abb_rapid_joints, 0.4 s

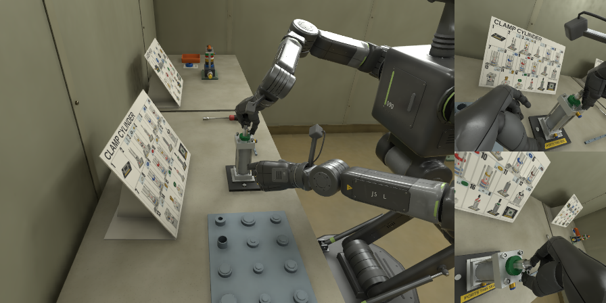R joints 108 4 -108 76 80 -105 107, 526 -55 174, -18 -18 -97, 70 -71 0, 0, tips 15 36 124, 16 57 126, 7 44 68, -10 41 61, -21 40 55. L joints 87 61 -101 109 73 -10 78, 509 115 145, -1 -85 -53, -100 1 0, 40, tips 15 -9 124, 15 -85 125, 7 -44 74, -10 -41 66, -21 -39 60. Torso joints 271. Base. Camera 682 778 614, -9 -85 -53, -100 9 2
T_ROB_R: MoveAbsJ [108.4,3.6,-107.7,75.5,79.7,-104.7,106.9], vmax, fine, tool0;
T_ROB_R: g_MoveTo 0.0;
T_ROB_R: Set_thumb [15.3,35.7,123.9];
T_ROB_R: Set_index [15.9,56.8,126.0];
T_ROB_R: Set_middle [6.7,43.8,68.2];
T_ROB_R: Set_ring [-9.9,40.9,61.2];
T_ROB_R: Set_little [-21.0,40.1,55.3];
T_ROB_L: MoveAbsJ [86.5,60.6,-101.2,109.4,72.8,-10.1,78.2], vmax, fine, tool0;
T_ROB_L: g_MoveTo 40.2;
T_ROB_L: Set_thumb [14.7,-9.1,124.4];
T_ROB_L: Set_index [15.0,-84.6,125.4];
T_ROB_L: Set_middle [6.6,-44.0,74.4];
T_ROB_L: Set_ring [-9.8,-40.8,66.1];
T_ROB_L: Set_little [-21.3,-39.4,59.5];
Set_torso [270.9];
Set_base [0.0,0.0,0.0];

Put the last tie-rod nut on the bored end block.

T_ROB_R: MoveAbsJ [107.9,3.6,-107.9,75.7,79.4,-104.5,107.3], vmax, fine, tool0;
T_ROB_R: Set_thumb [16.0,40.5,122.5];
T_ROB_R: Set_index [16.9,51.1,124.0];
T_ROB_R: Set_middle [6.7,43.8,68.0];
T_ROB_R: Set_ring [-9.9,40.9,61.7];
T_ROB_R: Set_little [-20.7,39.4,56.0];
T_ROB_L: MoveAbsJ [86.6,60.6,-101.3,109.3,72.8,-10.2,78.2], vmax, fine, tool0;
T_ROB_L: g_MoveTo 40.3;
T_ROB_L: Set_thumb [14.8,-8.8,124.3];
T_ROB_L: Set_index [15.0,-84.7,125.1];
T_ROB_L: Set_middle [6.6,-44.0,74.5];
T_ROB_L: Set_ring [-9.8,-40.7,66.1];
T_ROB_L: Set_little [-21.1,-39.4,59.6];
Set_base [0.1,-0.1,0.0];
